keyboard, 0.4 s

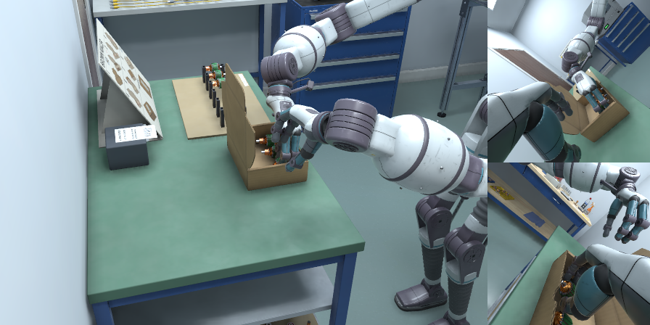R 102 742 1151, -16 97 -16, 16 -13 -98, 35, tips 22 37 153, 35 91 155, 9 92 155. L 97 606 977, -42 87 25, 24 37 -90, 62, tips 21 -17 153, 34 -99 154, 9 -99 154. Base. Camera 1656, 0 55 84, 100 0 0

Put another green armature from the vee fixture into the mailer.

R> d5 r47 w14 z7 thumb 0 -9 0 index -1 2 0 middle 0 2 -1
